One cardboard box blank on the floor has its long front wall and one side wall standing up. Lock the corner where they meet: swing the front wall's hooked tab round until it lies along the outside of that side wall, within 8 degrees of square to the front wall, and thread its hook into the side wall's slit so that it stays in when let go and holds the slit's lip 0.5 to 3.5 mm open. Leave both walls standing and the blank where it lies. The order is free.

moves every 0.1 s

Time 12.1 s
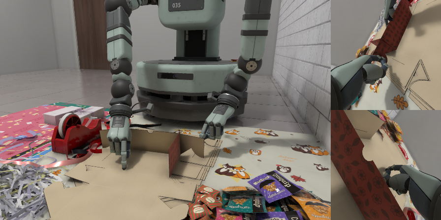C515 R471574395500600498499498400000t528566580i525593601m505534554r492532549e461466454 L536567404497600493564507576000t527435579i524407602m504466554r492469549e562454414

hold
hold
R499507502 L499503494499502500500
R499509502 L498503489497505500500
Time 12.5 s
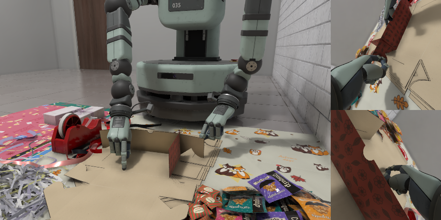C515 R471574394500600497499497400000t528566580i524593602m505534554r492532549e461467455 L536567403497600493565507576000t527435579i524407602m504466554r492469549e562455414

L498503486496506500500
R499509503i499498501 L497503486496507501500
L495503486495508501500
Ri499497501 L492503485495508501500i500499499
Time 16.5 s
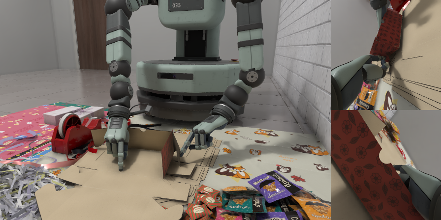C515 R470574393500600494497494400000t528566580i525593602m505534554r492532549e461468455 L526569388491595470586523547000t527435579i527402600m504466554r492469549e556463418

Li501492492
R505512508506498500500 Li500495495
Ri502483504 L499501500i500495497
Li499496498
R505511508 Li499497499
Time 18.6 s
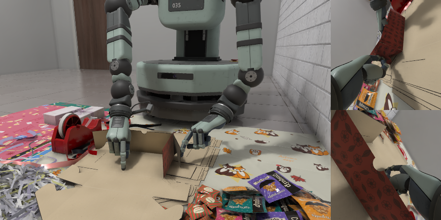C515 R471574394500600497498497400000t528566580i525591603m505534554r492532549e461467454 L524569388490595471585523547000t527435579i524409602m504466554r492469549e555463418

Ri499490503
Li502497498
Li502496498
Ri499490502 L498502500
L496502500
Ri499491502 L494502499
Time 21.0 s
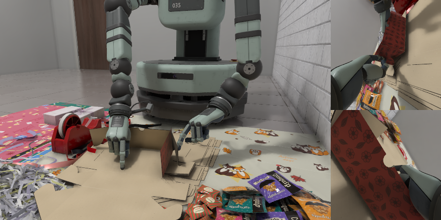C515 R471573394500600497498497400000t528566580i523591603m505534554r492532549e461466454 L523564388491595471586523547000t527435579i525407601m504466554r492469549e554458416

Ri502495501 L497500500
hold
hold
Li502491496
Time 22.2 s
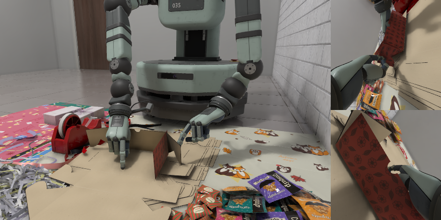C515 R471573395500600498498498400000t528566580i526592602m505534554r492532549e461465454 L523564388490595471585523547000t527435579i525403600m504466554r492469549e554458416

Li502494496
Li501496497
Ri500496501 Li500497498
Li500498499
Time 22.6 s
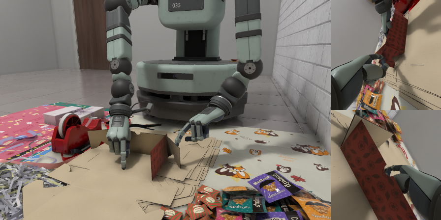C515 R471573395500600498498498400000t528566580i526591602m505534554r492532549e461466454 L523564388490595471585523547000t527435579i526401598m504466554r492469549e554457416

Ri500497501 Li499500500
Ri500496501 Li499500501
Li499501501
Ri500497501 Li499501501
L504501500502501499500i499501501
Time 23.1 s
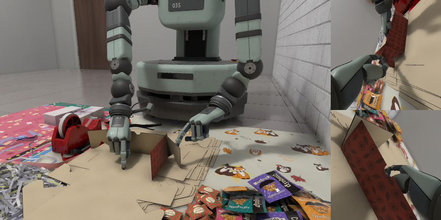C515 R471573395500600499498499400000t528566580i525592602m505534554r492532549e461466454 L523563388490595471585523546000t527435579i525402599m504466554r492469549e554457416

Ri499497501 L509498502506503497500i499502501
L512492503509504496500i499503501
L513484503510505496500i500505502
L506477502510505496500
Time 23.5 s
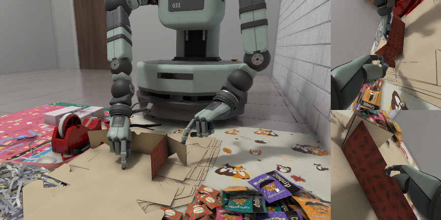C515 R471573395500600499498499400000t528566580i524592602m505534554r492532549e461466454 L527559390493598482589514544000t527435579i524406601m504466554r492469549e555451415

R500503501 L494471501510505495500i500502501
Ri500497501 L481474502510505495500
L471484502510505496500
L467496503507504497500
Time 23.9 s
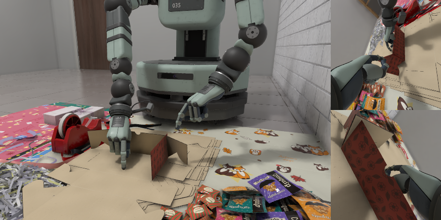C515 R471573395500600499498499400000t528566580i524592602m505534554r492532549e461466454 L521549391498600497592503538000t527435579i524408602m504466554r492469549e549438416

L469506503503502498500
L477515504
R500501501i500498501 L488520502
R500496501 L497520502
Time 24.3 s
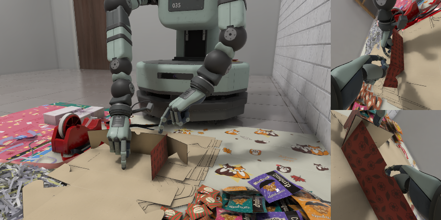C515 R471573395500600499499499400000t528566580i524592602m505534554r492532549e461465454 L511552392500600500593500537000t527435579i524408602m504466554r492469549e544442418

R500490501 L503516502
R500490500i500500499 L507510503
R500495499i500502499 L509504505
R501500501 L511502507
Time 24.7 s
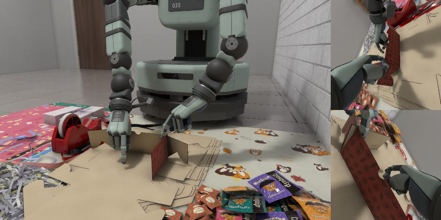C515 R471570395500600500499500400000t528566580i524591602m505534554r492532549e460461453 L513558394500600500593500537000t527435579i524408602m504466554r492469549e545445418

R501501502 L512501508
R501502504 L513501509
R501503507 L513501510
R501503509 L514502511
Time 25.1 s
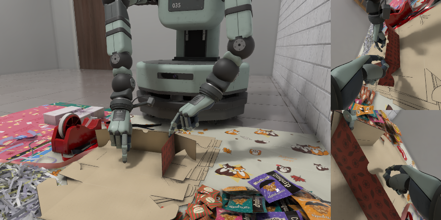C515 R472570397500600500499500400000t528566580i524592602m505534554r492532549e460460452 L519557398500600500593500537000t527435579i524408602m504466554r492469549e546444417

R501503509 L513502510
R502503509 L512501509
R502502507 L509501507
R501502505 L506501505
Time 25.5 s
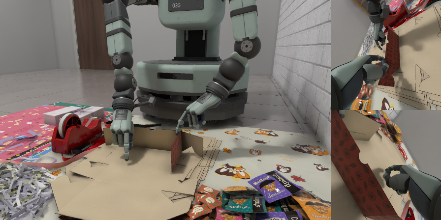C515 R472570401500600500499500400000t528566580i524592602m505534554r492532549e459459452 L524557402500600500593500537000t527435579i524408602m504466554r492469549e548444416

hold
hold
hold
L499496498499500501500
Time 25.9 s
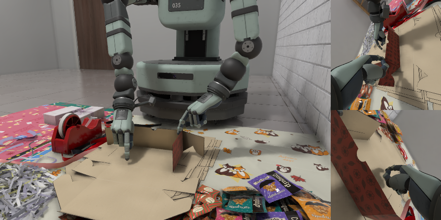C515 R472570401500600500499500400000t528566580i524592602m505534554r492532549e459459452 L524557403500600500593500537000t527435579i524408602m504466554r492469549e548444416

R501502499 L499489497498501501500
R501503498 L503484497497502501500
R501503498 L509483498497502501500
R501504498 L520488498497501501500
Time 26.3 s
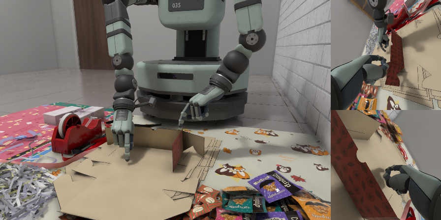C515 R472571401500600500499500400000t528566580i524592602m505534554r492532549e459459452 L526551402498600496594503535000t527435579i524408602m504466554r492469549e549439416

R501504498 L529497498497501501500
R501504499 L532509496497501501500
R501504499 L528520494497502501500
R501504499 L519529495498501501500
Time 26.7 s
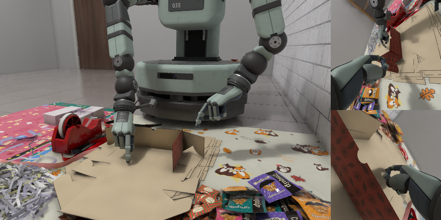C515 R473572400500600500499500400000t528566580i524592602m505534554r492532549e460461453 L538553400497600491594506532000t527435579i524408602m504466554r492469549e558444413

R500503498 L509532498
L502528499
L499521498
R500502500 L499512499
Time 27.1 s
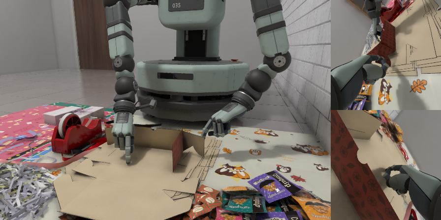C515 R473572400500600500499500400000t528566580i524592602m505534554r492532549e460461453 L540564399496599491594507532000t527435579i524408602m504466554r492469549e561455414

hold
hold
hold
R500503500
R500506500
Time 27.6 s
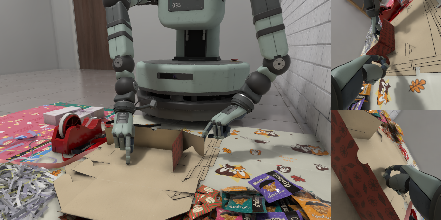C515 R473572400500600500499500400000t528566580i524592602m505534554r492532549e460462453 L540565399496599490594507532000t527435579i524408602m504466554r492469549e561456414

R501508500
R501509501
R502509503
R502509504
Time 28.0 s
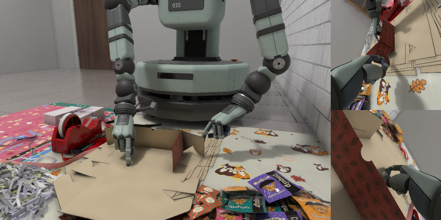C515 R473574400500600498498498400000t528566580i524593602m505534554r492532549e461464454 L540565399496599490594507532000t527435579i524408602m504466554r492469549e561456414

R502509504
hold
hold
hold
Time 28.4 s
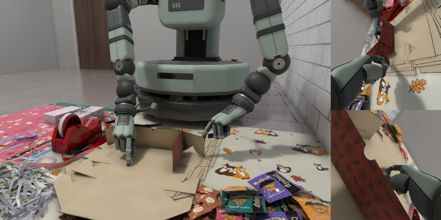C515 R474574400500600497498497400000t528566580i523595601m505534554r492532549e461464454 L540565399496599490594507532000t527435579i524408602m504466554r492469549e561456414

Ri502497502 L498502496500501500500
R502509503i502496502 L495503492
Ri502495502 L492502490
L491502490
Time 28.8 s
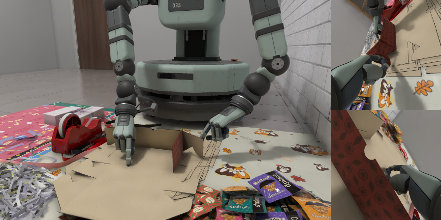C515 R474574400500600496498496400000t528566580i524595601m505534554r492532549e461464454 L539566396496599490595507532000t527435579i524408602m504466554r492469549e561456414

L490501489
Ri502494502 L490501490
R501510503i502493503 L488501492
L488502493i500498499
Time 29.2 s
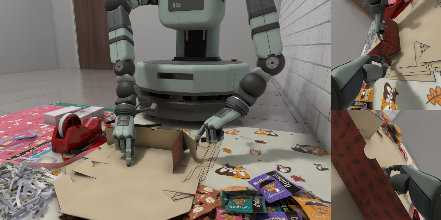C515 R474574399500600496498496400000t528566580i524594601m505534554r492532549e461465454 L534566392496599490595507532000t527435579i524410603m504466554r492469549e559456415

Ri501492503 L487502495i500497499
R502510504 L487501496
L488501498
L490502499i500495498
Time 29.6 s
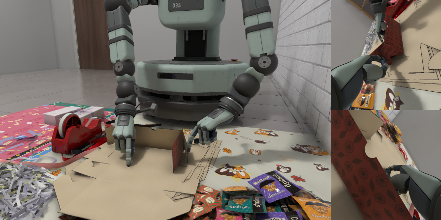C515 R474574399500600495498495400000t528566580i524594602m505534554r492532549e461465454 L529566390496599490595507532000t527435579i524411603m504466554r492469549e557456415

L490502500i500494498
L490502500i500493498
L492502501i500492497
L492502501i501492497
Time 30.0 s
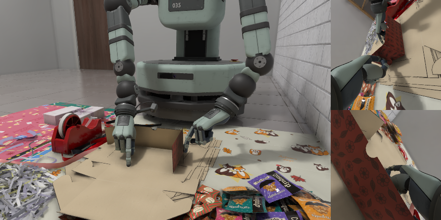C515 R474574399500600495498495400000t528566580i524594601m505534554r492532549e461465454 L527566390496599490594507532000t527435579i522414604m504466554r492469549e555456416

L493502501
Ri502492502 L494502501i503489496
L495502501i503488496
Ri502490503 Li504487495
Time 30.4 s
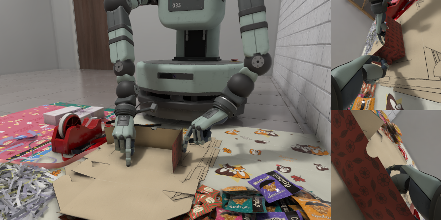C515 R473574399500600495498495400000t528566580i524594601m505534554r492532549e461465454 L526565390496599490594507532000t527435579i522415604m504466554r492469549e555456416

Li504486495
L497502501i504487495
Li504487494
Ri501489504 Li504485492
L496501501i504484492
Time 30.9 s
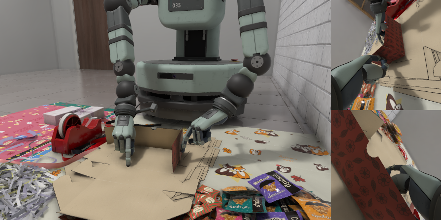C515 R473574399500600495498495400000t528566580i525594601m505534554r492532549e461465454 L525566390497599490594506532000t527435579i523411603m504466554r492469549e554456416

Ri501488504 Li504485493
L495501501i503488494
Ri501488503
Ri501487503
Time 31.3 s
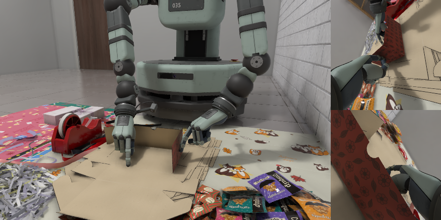C515 R473574399500600495498495400000t528566580i524593601m505534554r492532549e461465454 L525566391497599490594506532000t527435579i524408602m504466554r492469549e554456416

hold
Ri501487504
hold
R503511506
hold
Ri501487504
hold
Ri501486504 L500502500500500500500
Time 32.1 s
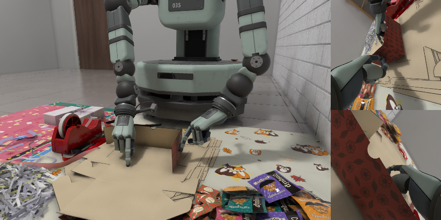C515 R473574399500600495497495400000t528566580i524593602m505534554r492532549e461465454 L525566391497599490594506532000t527435579i524407602m504466554r492469549e554456416

L503502499i503488493
L505500498
L510496496
L515493495i502493495
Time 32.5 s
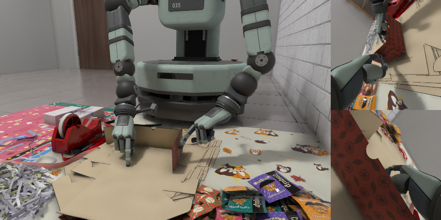C515 R473574399500600495497495400000t528566580i524593602m505534554r492532549e461465454 L528564389497599490594507532000t527435579i527397596m504466554r492469549e555455415

L512496497501501500500i500501500
R502511507 Li498507504
L502502500i498508505
L501502500i498506504
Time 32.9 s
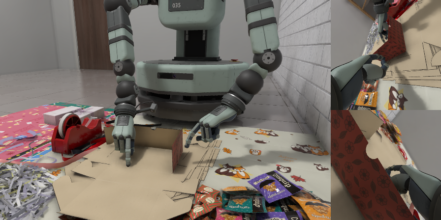C515 R473574399500600495498495400000t528566580i524593602m505534554r492532549e461465454 L531563389496599490595507531000t527435579i525403599m504466554r492469549e557454415

Ri501485504 Li499504503
Li499504502
R503511506
L499503500
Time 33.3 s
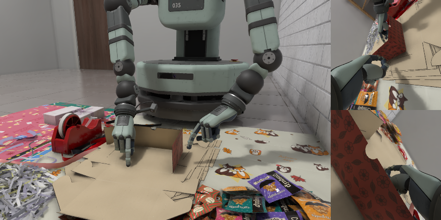C515 R473574399500600495497495400000t528566580i524593602m505534554r492532549e461465454 L531563389496599490595507531000t527435579i524408602m504466554r492469549e557454415

hold
hold
hold
Ri500485504 L505497510500499500500
L509492522
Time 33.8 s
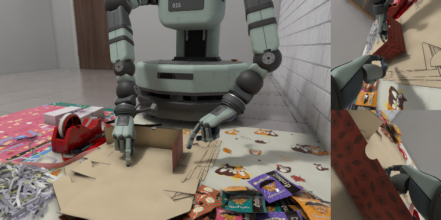C515 R473574399500600495497495400000t528566580i524593602m505534554r492532549e461465454 L531563391496599490595507532000t527435579i524408602m504466554r492469549e557453415

L509489533
L506491540
L495494538500500499500
L482498531
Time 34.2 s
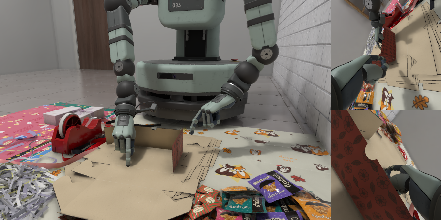C515 R473574399500600495498495400000t528566580i524592602m505534554r492532549e461465454 L534559404496599490594507532000t527435579i524408602m504466554r492469549e554448415

L471502520
L466505509
Ri501485503 L469505499
L477505493
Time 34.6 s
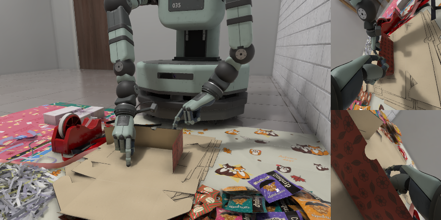C515 R473574399500600495498495400000t528566580i524592602m505534554r492532549e461465454 L520559411497599490595507532000t527435579i524408602m504466554r492469549e546447417

L487503494
Ri500485504 L495502498
Ri500484504
L500502500
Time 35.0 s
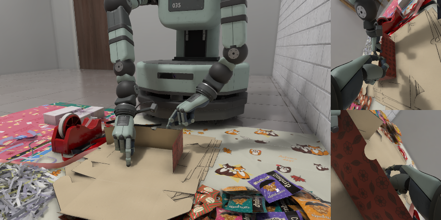C515 R474574399500600495498495400000t528566580i524592602m505534554r492532549e461465454 L516559409497599490595507532000t527435579i524408602m504466554r492469549e545447418

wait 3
L501503500
hold
L500502500
hold
hold
L499502498
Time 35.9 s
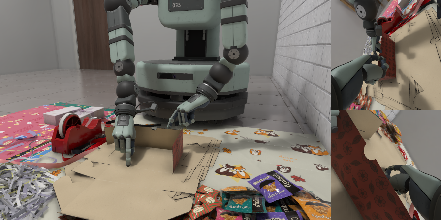C515 R474574399500600495498495400000t528566580i524592602m505534554r492532549e461465454 L517559409497599490595507532000t527435579i524408602m504466554r492469549e545447418

Ri500484505 L498502494
L498502492
L498502492
R502512507i500485504 L498502492
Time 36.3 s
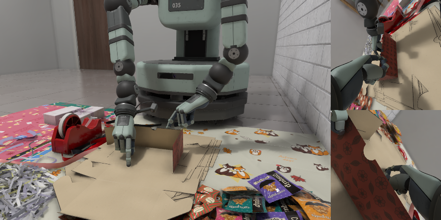C515 R474574399500600495498495400000t528566580i524592603m505534554r492532549e461465454 L516559407496599490595507532000t527435579i526410602m504466554r492469549e545447418

hold
Li498497499
Li497496499
hold
L499502497i496495499
Ri500486503 L499502496i495494498
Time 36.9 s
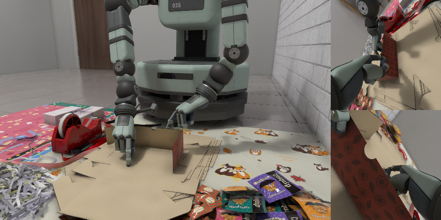C515 R474574399500600495498495400000t528566580i524592602m505534554r492532549e461465454 L516559406496599490595507531000t527435579i528411603m504466554r492469549e545447418

hold
Li494493498
Ri500484503
Li493492497
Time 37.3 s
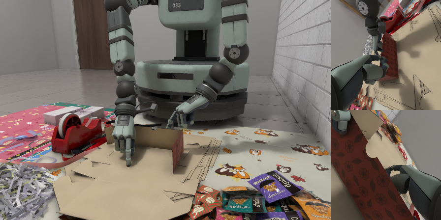C515 R474574399500600495498495400000t528566580i524593601m505534554r492532549e461465454 L516559406496599490595507531000t527435579i527410603m504466554r492469549e545447418

Ri500483504 Li493493497
L499502496i492492497
Li492492497
R502512507
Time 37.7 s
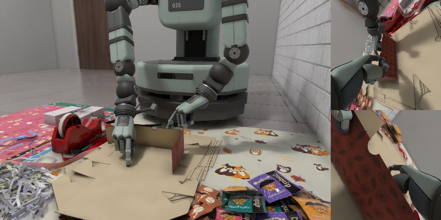C515 R473574399500600495497495400000t528566580i524594601m505534554r492532549e461465454 L516559406496599490595507531000t527435579i524410603m504466554r492469549e545447418

hold
Ri500482505 Li495492496
Li496491496
Ri500481505
Li497491496
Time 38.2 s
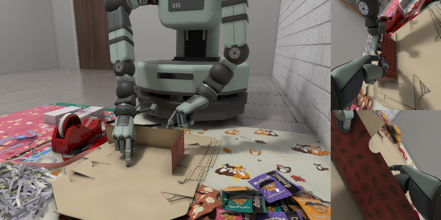C515 R473574399500600495497495400000t528566580i524594601m505534554r492532549e461465454 L516559406496599490595507531000t527435579i522409602m504466554r492469549e545447418

Ri500480505 Li497491496
Li497491496
Li498491496
Ri500480505
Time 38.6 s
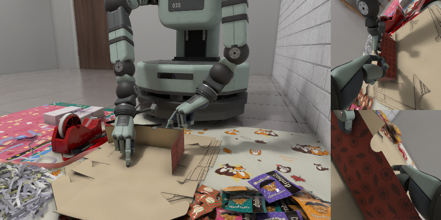C515 R473574398500600495497495400000t528566580i524593601m505534554r492532549e461465454 L516559406496599490595507531000t527435579i523406601m504466554r492469549e545447418

Li498493497
Ri499479505 L499502496
Li497496498
L499503496i497496498
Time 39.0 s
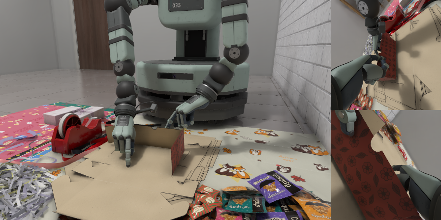C515 R473574398500600495497495400000t528566580i524593602m505534554r492532549e461465454 L516559406496599490595507531000t527435579i525404601m504466554r492469549e545447418

Li496496498
Li496497499
Ri500479504 L499502496i495498499
hold
Ri499478504 L499502496i495498499
L499502495i495499499
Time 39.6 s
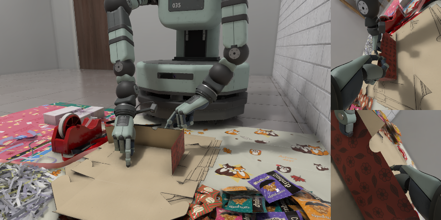C515 R473574398500600495497495400000t528566580i524592602m505534554r492532549e461465454 L515560405496599490595507531000t527435579i525406601m504466554r492469549e545447418

Li495499500
Li494498500
L500503496i494498500
Li494498499
hold
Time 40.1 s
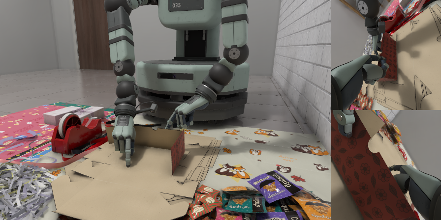C515 R473574398500600495497495400000t528566580i524592602m505534554r492532549e461465454 L515560405496599490595507531000t527435579i525407602m504466554r492469549e545448418

L500503495
Li493498499
hold
hold
